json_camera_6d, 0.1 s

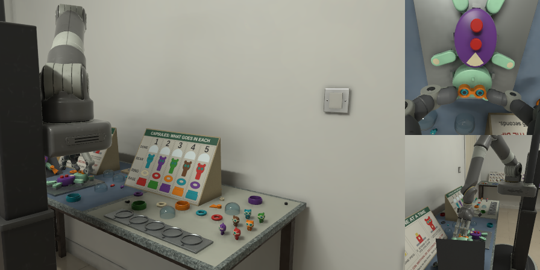R -548 165 1486, 4 97 24, -79 -12 60, 43, tips 0 -35 158, 30 116 165, 0 32 160, -30 116 164. Base. Camera 441, 1 -99 -15
{"arm": {"position": [-0.548, 0.165, 1.486], "rotation": [-0.607, 0.215, -0.765, -0.794, -0.122, 0.596], "gripper": 0.043, "thumb": [0.000, -0.035, 0.158], "index": [0.030, 0.116, 0.165], "middle": [0.000, 0.032, 0.160], "ring": [-0.030, 0.116, 0.164]}, "base": [0.000, 0.000, 0.000]}

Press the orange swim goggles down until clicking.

{"arm": {"position": [-0.548, 0.165, 1.486], "rotation": [-0.607, 0.215, -0.765, -0.794, -0.122, 0.596], "gripper": 0.045, "thumb": [0.000, -0.036, 0.158], "index": [0.030, 0.122, 0.160], "middle": [0.000, 0.032, 0.160], "ring": [-0.030, 0.122, 0.159]}, "base": [0.000, 0.000, 0.000]}
